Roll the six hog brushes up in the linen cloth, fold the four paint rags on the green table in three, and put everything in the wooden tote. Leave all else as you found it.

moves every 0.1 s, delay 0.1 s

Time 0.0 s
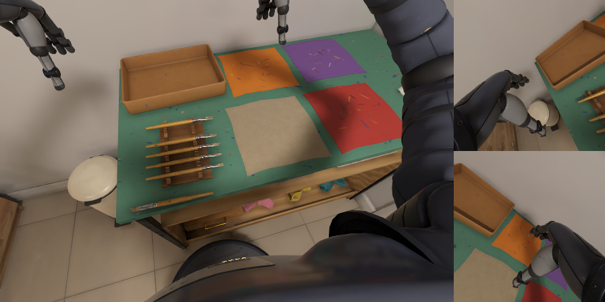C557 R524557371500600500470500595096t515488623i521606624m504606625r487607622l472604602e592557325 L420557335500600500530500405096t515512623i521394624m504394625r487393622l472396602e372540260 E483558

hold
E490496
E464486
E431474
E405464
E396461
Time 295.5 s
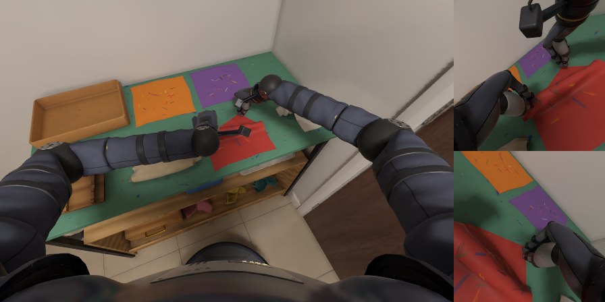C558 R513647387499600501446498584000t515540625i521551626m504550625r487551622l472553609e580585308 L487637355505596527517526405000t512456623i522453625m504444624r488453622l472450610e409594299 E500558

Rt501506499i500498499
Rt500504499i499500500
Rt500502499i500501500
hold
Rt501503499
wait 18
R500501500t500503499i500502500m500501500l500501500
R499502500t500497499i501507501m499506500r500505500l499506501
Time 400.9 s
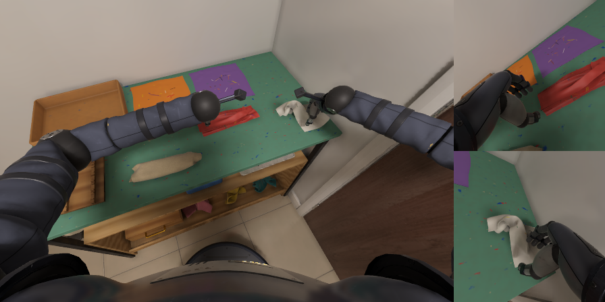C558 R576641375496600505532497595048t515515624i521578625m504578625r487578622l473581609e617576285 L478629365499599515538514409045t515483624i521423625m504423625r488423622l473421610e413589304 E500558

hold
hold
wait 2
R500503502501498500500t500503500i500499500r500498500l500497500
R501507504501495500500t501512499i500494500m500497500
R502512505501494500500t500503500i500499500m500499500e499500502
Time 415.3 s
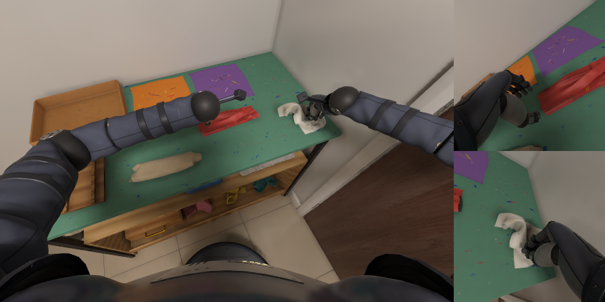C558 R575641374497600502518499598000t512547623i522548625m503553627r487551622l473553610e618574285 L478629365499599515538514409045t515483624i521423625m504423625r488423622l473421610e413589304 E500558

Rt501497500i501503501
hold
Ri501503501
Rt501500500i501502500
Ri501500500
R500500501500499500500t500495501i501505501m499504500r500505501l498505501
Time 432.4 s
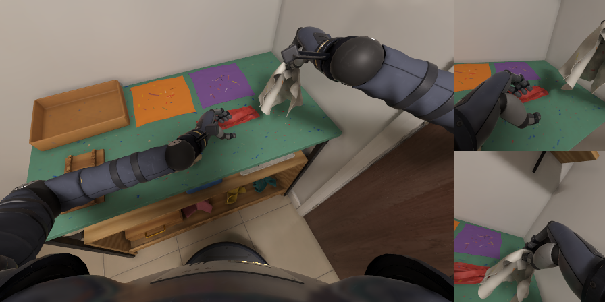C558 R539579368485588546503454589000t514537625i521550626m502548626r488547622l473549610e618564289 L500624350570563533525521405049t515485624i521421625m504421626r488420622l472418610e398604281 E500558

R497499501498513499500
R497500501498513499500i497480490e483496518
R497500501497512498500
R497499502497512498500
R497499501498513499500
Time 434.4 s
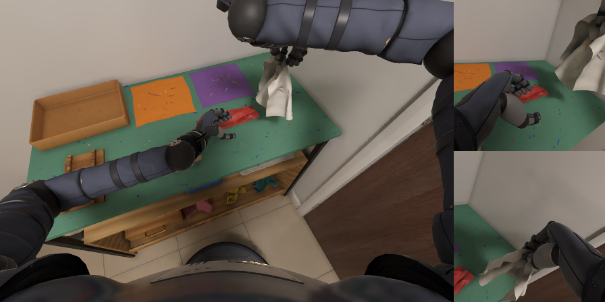C558 R536579371523595523575468557000t515538625i522551626m502548626r488547622l473549610e580537315 L500624350570563533525521405049t515485624i521421625m504421625r488420622l472418610e398604281 E500558

R500499501499505500500
R499499501500503500500
R500500500
hold
hold
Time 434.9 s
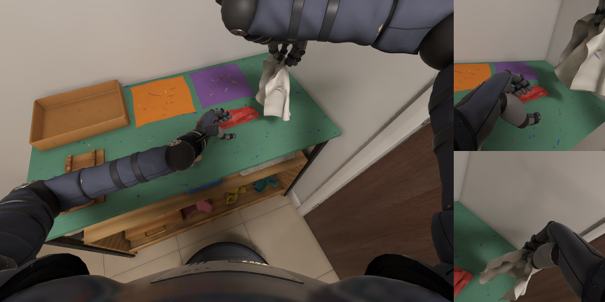C558 R535579371524595520580469551000t515538625i522551626m502548626r488547622l473549610e576534316 L500624350570563533525521405049t515485624i521421625m504421625r488420622l472418610e398604281 E500558

hold
hold
hold
hold
L504494502500503498500
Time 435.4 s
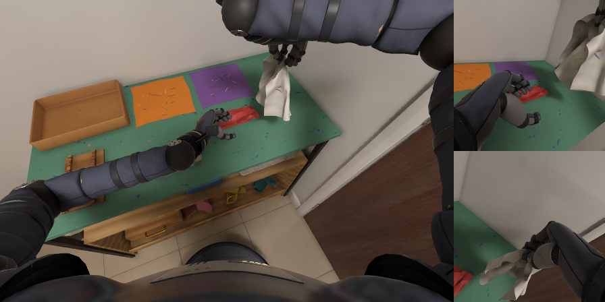C558 R535579371524595520580469552000t515538625i522551626m502548626r488547622l473549610e577534316 L500624350570563533525521405049t515485624i521421625m504421625r488420622l472418610e398604281 E500558

L508488504499506496500
L511484506499508495500
L514481507499510495500
L516481507498511494500
L518483507498511494500
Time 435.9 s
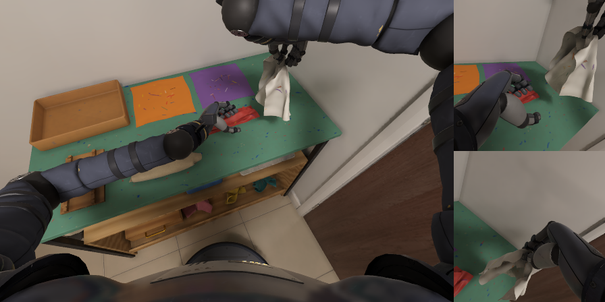C558 R535579371524595520580469552000t515538625i522551626m502548626r488547622l473549610e577534316 L506617352578558523515518403050t515485624i521421625m504421625r488420622l472418610e398600286 E500558

L521485508498511494500e506483520
L523487508499510495500e510485520
L524491508499507496500e515491517
L526495506499504497500e519497515
L525501504500502499500e521503511
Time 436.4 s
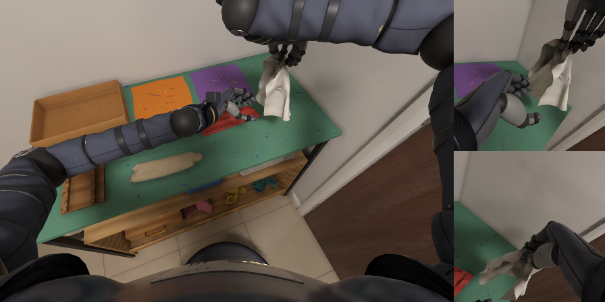C558 R535579371524595520580469552000t515538625i522551626m502548626r488547622l473549610e577534316 L518610356586551506498514401050t515485624i521421625m504421625r488420622l472418610e403592296 E500558

L524506503
L520509501500500500500
L516510500
L512510500
L509509499
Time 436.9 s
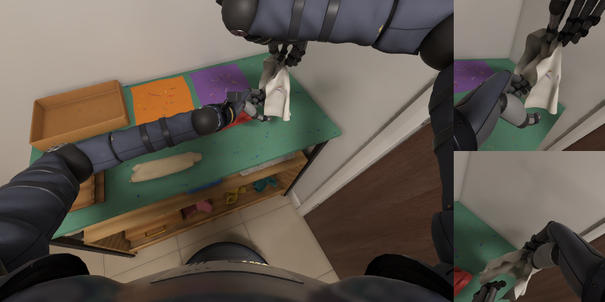C558 R535579371524595520580469552000t515538625i522551626m502548626r488547622l473549610e576534316 L529612357587550504496514401050t515485624i521421625m504421625r488420622l472418610e413596299 E500558

L505505499
hold
hold
Lt500495500i500504500m500505500r500504500l500503500
Lt500494500i500505500r500505500
Li500505500m500505500r500505500l500503500
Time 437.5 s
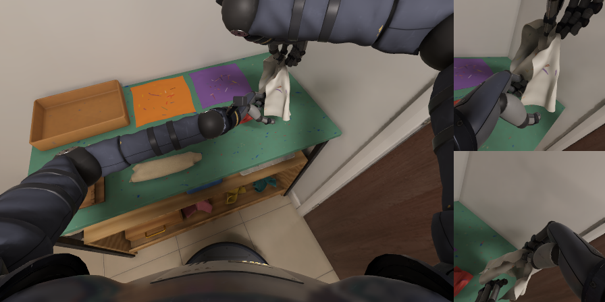C558 R535579371524595520580469552000t515538625i522551626m502548626r488547622l473549610e577534316 L532615357587550504496514401048t515485624i521421625m504421626r488421622l472419610e416598299 E500558

Lt500496500i500505500m500505500r500505500l500503500
Lt500496500i500505500m500505500r500505500l500504500
Lt500496500i500505500m500505500r500505500
Lt500496500i500505500m500505500r500505500l500504500
Lt500496500i500504500m500505500r500505500l500504500
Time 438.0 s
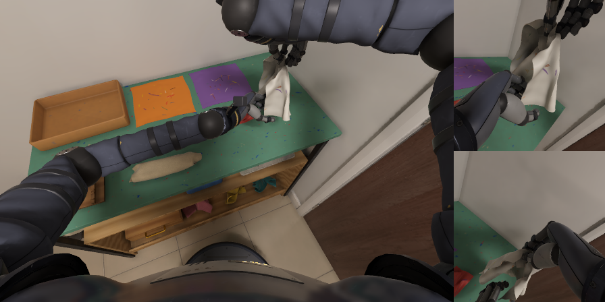C558 R535579371524595520580469552000t515538625i522551626m502548626r488547622l473549610e577534316 L532615357587550504496514401032t515477624i521430625m504430625r488429622l472425610e416598299 E500558

Lt500496500i500504500m500505500r500505500l500504500
Lt500495500i500505500m500506500r500505500l500504500
Lt500495500m500506500r500505500l500505500
Lt500495500i500505500m500506500r500505500l500505500
Lt500495500i500505500m500506500r500505500l500506500
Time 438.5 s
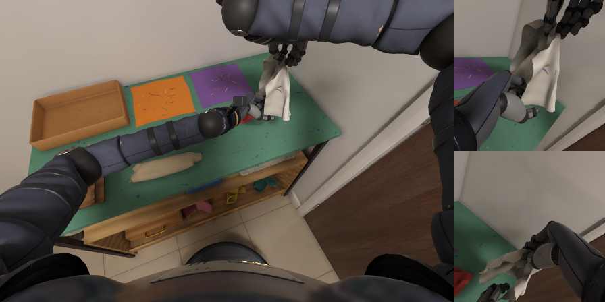C558 R535579371524595520580469552000t515538625i522551626m502548626r488547622l473549610e577534316 L532615357587550504496514401019t515471625i521436625m504438626r488437622l472431610e416598299 E500558

Lt500495500i500505500m500506500r500505500l500506500
Lt500495500i500505500m500506500r500505500l500506500
Lt500495500i500505500m500506500r500505500l500506500
Lt500495500i500505500r500505500l501506500
Lt500495500i500505500r500505500l501506500
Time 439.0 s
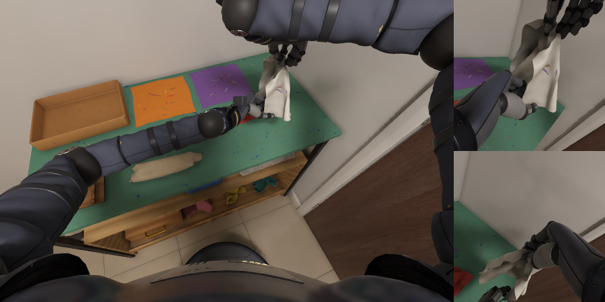C558 R535579371524595520580469552000t515538625i522551626m502548626r488547622l473549610e577534316 L532615357587550504496514401003t515464625i521443626m504447626r488444622l472440610e416598299 E500558

Lt500495500i500506500m500505500r500505500l500506500
Lt500494499i500506499r500506500l500506499
Lt500493499i500507498m500504499l500506499
Lt500491497i499505498m500504498
Lt501479492i498511496m501507496
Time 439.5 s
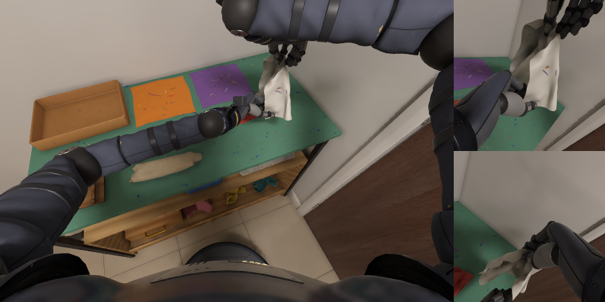C558 R535579371524595520580469552000t515538625i522551626m502548626r488547622l473549610e577534316 L532615357587550504496514401000t515462626i522448626m504451627r488452622l472449609e416598299 E500558

Lt503468485i497518492m501510494
Lt504464482i498520491m501511494
hold
hold
hold
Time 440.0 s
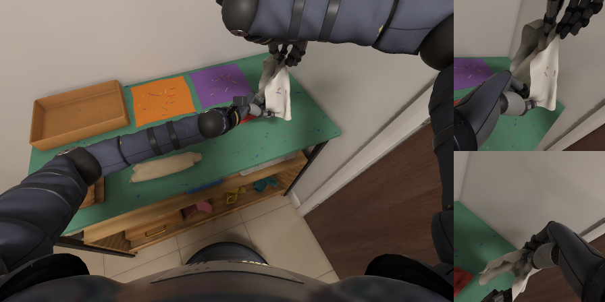C558 R535579371524595520580469552000t515538625i522551626m502548626r488547622l473549610e577534316 L532615357587550504496514401000t515459625i522448626m503454625r488453622l472451609e416598299 E500558

hold
hold
hold
hold
hold
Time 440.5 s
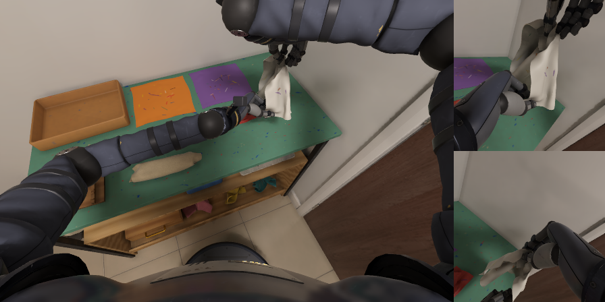C558 R535579371524595520580469552000t515538625i522551626m502548626r488547622l473549610e577534316 L532615357587550504496514401000t515459625i521448626m503454625r488453622l472451609e416598299 E500558

hold
hold
hold
hold
R501500500501497500500e505493497 L498498499
R502501500501493501500e510490495 L496497498501499501500
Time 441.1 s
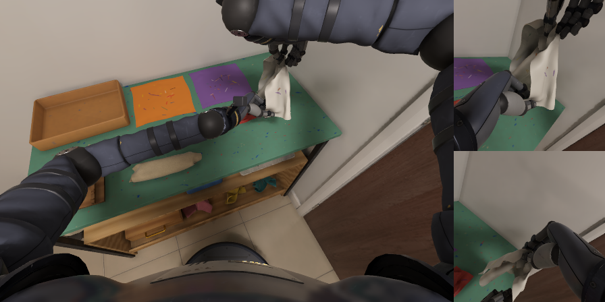C558 R535579371524595520580469552000t515538625i522551626m502548626r488547622l473549610e577534316 L532615357587550504496514401000t515459625i521448626m503454625r488453622l472451609e416598299 E500558

R504502499502490501500e513488493 L494496497501498502500
R505503499503489501500e516486491 L494495497501498503500
R505502500503488502500e519486489 L493494497501498503500
R505503500502487502500e522493489 L493493497501498503500
R506504500502487502500e522500490 L492493497501498503500
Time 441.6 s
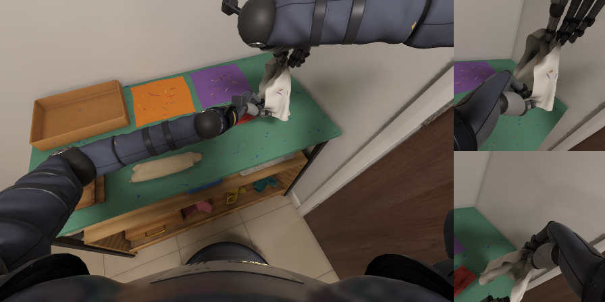C558 R537580372517594528570468564000t515538625i522551626m502548626r488547622l473549610e584528311 L529613356585553507499516401000t515459625i521448626m503454625r488453622l472451609e413597298 E500558

R506503500503487502500e523502489 L493492497501498504500
R505503500503487503500 L493492497502497504500
R504504499503487503500e524510489 L493492497502497504500
R504504499503488502500e524511489 L493491497501497504500
R504504499502488503500 L494491498501498504500
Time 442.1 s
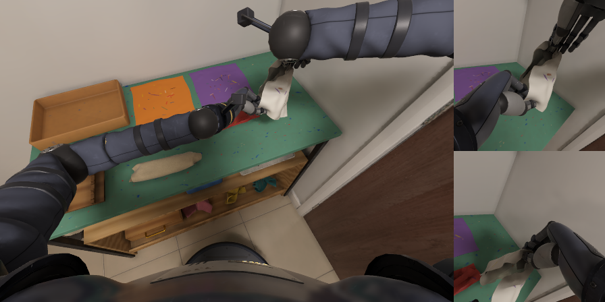C558 R539582372506593536553467578000t515538625i522551626m502548626r488547622l473549610e597529305 L525609354580558513503519402000t515459625i521448626m503454625r488453622l472451609e411595299 E500558

R504504499502487503500 L494491498502498505500i498521490
R504504499503487503500 L493490498502497505500
R503505499503488503500 L494489497502497505500
R503505499502488504500 L494489498502497505500
R503505499502487505500 L494488498502497505500e499490506
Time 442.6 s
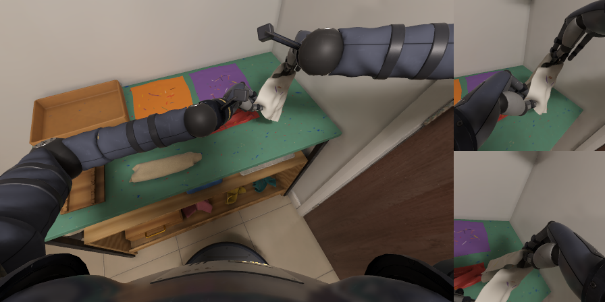C558 R541585372492591540535465587000t515538625i522550626m502548626r488547622l473549610e609535298 L521604353574565519506522403000t515459625i521448626m503454625r488453622l472451609e409592300 E500558

R503505499502487505500 L494488498502497505500e500489507
R504505498501488505500 L494487498502497506500e501490507
R504505499501488505500 L494487498502496506500e502490507
R503505499501488506500 L495486498503496506500
R503505499501488506500 L495487498503497506500
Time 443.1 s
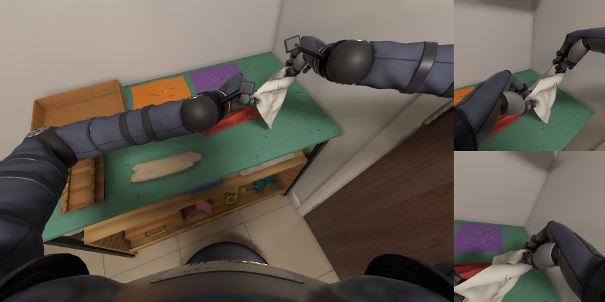C558 R542587371474589538517465592000t515538625i522550626m502548626r488547622l473549610e619539289 L517597353565571526510527404000t515459625i521448626m503454625r488453622l472451609e409586304 E500558

R503505499500488506500e509503487 L495487499502496507500
R503506499500488506500e507501489 L496485499502496507500
R503505500500488506500 L496485499502496507500
R503506499500488506500 L496485500502495507500
R502506499499488506500 L497485500501495508500
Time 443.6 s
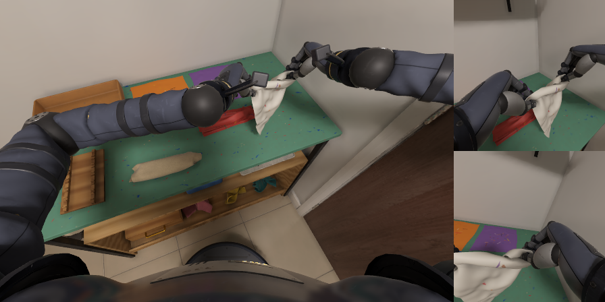C558 R542590370457585530499466594000t515538625i522550626m502548626r488547622l473549610e624542282 L514589352554577534513533406000t515458625i521448626m503455625r488453622l472451609e413580308 E500558

R500506499499488506500 L498484500501495509500
R498505499499488506500 L497483500501494509500
R496505498498489506500 L497483500501493509500e517479511
R495504497498489506500 L498483501501493510500
R494505497498489506500 L498483501500493511500
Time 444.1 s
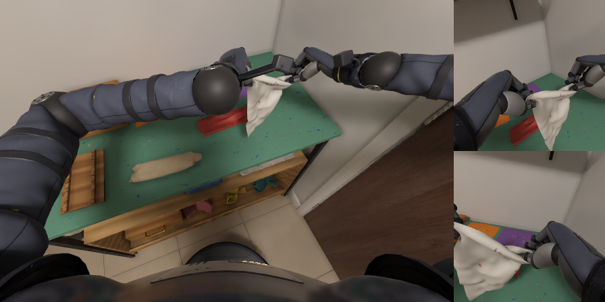C558 R541593369442579517482467593000t515539625i522550626m502548626r488547622l473549610e623536282 L512581352536584541517537409000t515458625i521448626m503455625r488453622l472451609e420571314 E500558

R494505497497490505500e484484514 L498484501500493510500
R493506497497491505500 L499485501500493510500
R493505497497492505500 L500487501500494509500e516478506
R494505497498493504500e492500510 L500488501500495507500e513477505
R495504497498494502500e495504507 L499490500500495506500e510480502
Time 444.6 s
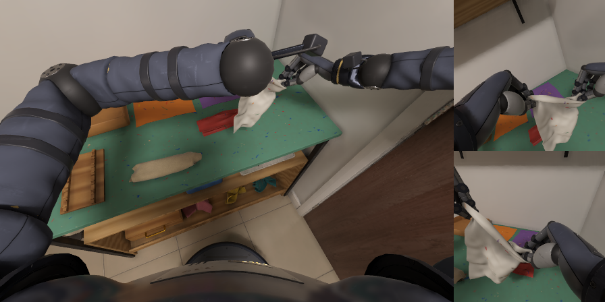C558 R538595367432574503469468590000t515539625i522551626m502548626r488547622l473549610e615527289 L511574353516588544521540411000t515458625i521447626m503455625r488453622l472451609e431560318 E500558

R496504497498495502500m503490494 L499492500500497505500e508483502
L499494500e502490501
R500503500 L499497500500499500500e501496500
hold
hold
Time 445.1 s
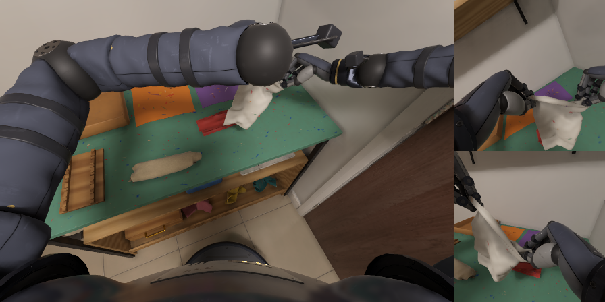C558 R535596366429570495463469588000t516540625i522551626m503548626r488547622l473549610e613528291 L510570353506589544523542412000t515458625i521447626m503455625r488453622l472451609e434553319 E500558

L499500499
hold
hold
hold
hold
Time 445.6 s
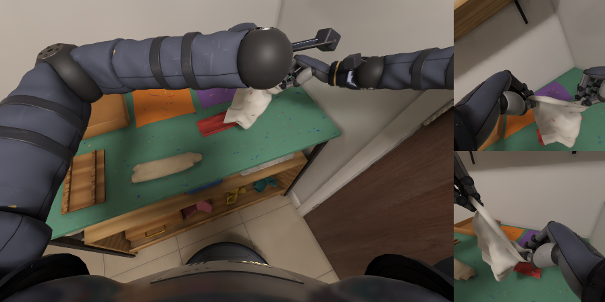C558 R535596366429570495463469588000t516540625i522551626m503548626r488547622l473549610e614529291 L510571353505589545523542412000t515458625i521447626m503455625r488453622l472451609e435554319 E500558

Rl500501500
Rt502522490i497487494m502498497r499505501l498506501
Rt500501498i499504499m501510500r499513501l497517501
Rt499486500i499514500m500516500r499521500l499521500
Rt498482501i500516499m501519500r500517499l501517499
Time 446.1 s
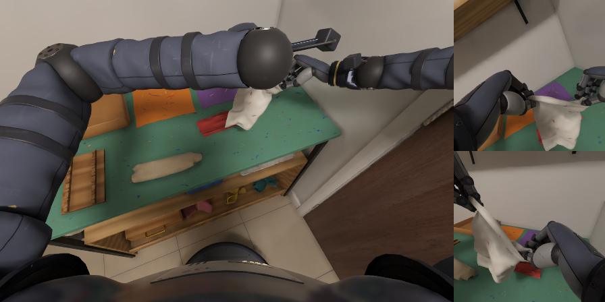C558 R535596366429570495463469588000t517541624i521555626m504551625r487552622l471555611e614529291 L510571353505589545523542412000t515458625i521447626m503455625r488453622l472451609e435554319 E500558

Rt497480501i500515499m501514500r501510499l502508499
Rt499491500i500507499r501505500l501503499
Rt500498500i500501500m500502500
Rt500502500r500501500
Rt500502500
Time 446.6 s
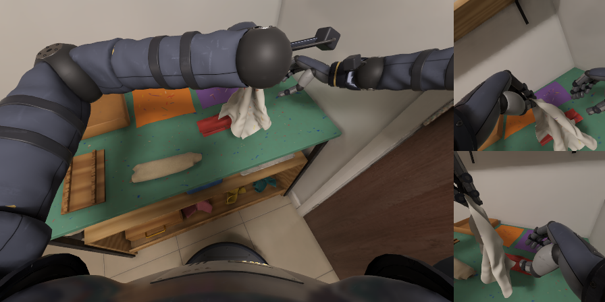C558 R535597366429571495463469588033t515522624i521570625m504570625r488570622l472571609e614529291 L510571353506589545523542412000t515458625i521447626m503455625r488453622l472451609e434554319 E500558

hold
hold
hold
R506500502499499500500t500492500i500509500m500508500r500509500l500509500e501502499
R513500504498499501500t500490500i500510500m500509500r500510500l500511500e502503498
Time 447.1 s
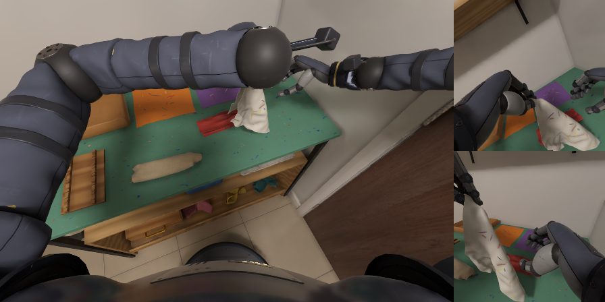C558 R535597366429571495463469588031t515524624i521569625m504570625r487570622l472571609e614529291 L510571353506589545523542412000t515458625i521447626m503455625r488453622l472451609e434554319 E500558

R516502505496499502500m500508500r500509500l501508500e501503499
R516505505494499502500l500503500e500506502
R510514504494499502500l500501500e500514505
R503521502495499503500e500521507
R501524501496499503500e500523506
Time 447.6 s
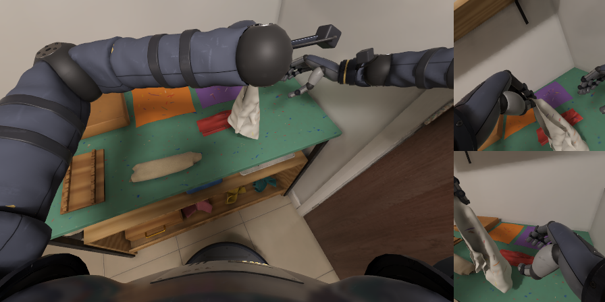C558 R542599368427568488462475589050t515514624i521579625m504579625r487580622l472581609e614532292 L510570353506589545523542412000t515458625i521447626m503455625r488453622l472451609e434553319 E500558

R501523501497499502500e499522506
R500520500498499502500e501521502
R499517499498500502500e502519500
R500514500e502515499
R500510500e501511500
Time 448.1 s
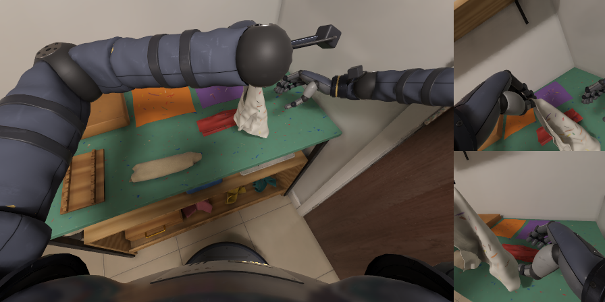C558 R543610368425564483462478590050t515514624i521579625m504579625r487580622l472582609e614544294 L510570353506589545523542412000t515458625i521447626m503455625r488453622l472451609e434554319 E500558

R500506500500500500500
hold
hold
hold
hold
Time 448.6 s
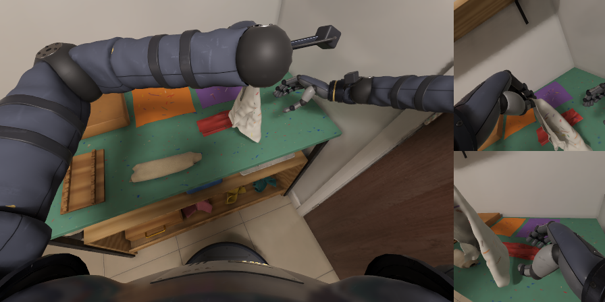C558 R543614368424563483462479590050t515514624i521579625m504579625r487580622l472582609e614547295 L510570353506589545523542412000t515458625i521447626m503455625r488453622l472451609e434554319 E500558

hold
hold
hold
hold
hold
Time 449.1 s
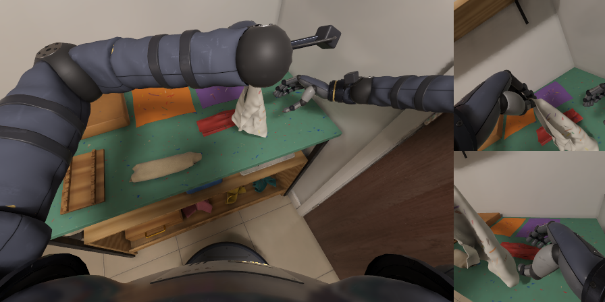C558 R543614368424563483462479590050t515514624i521579625m504579625r487580622l472582609e614547295 L510570353506589545523542412000t515458625i521447626m503455625r488453622l472451609e434554319 E500558

hold
hold
hold
hold
hold
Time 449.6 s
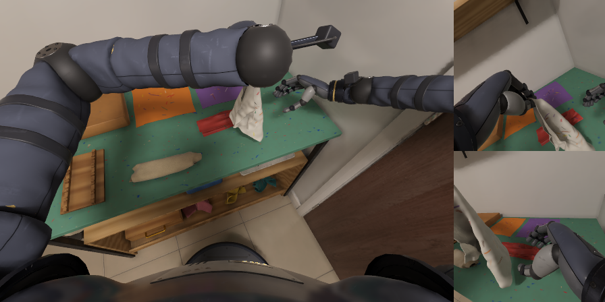C558 R543614368424563483462479590050t515514624i521579625m504579625r487580622l472582609e614547295 L510570353506589545523542412000t515458625i521447626m503455625r488453622l472451609e434554319 E500558

hold
hold
hold
hold
hold
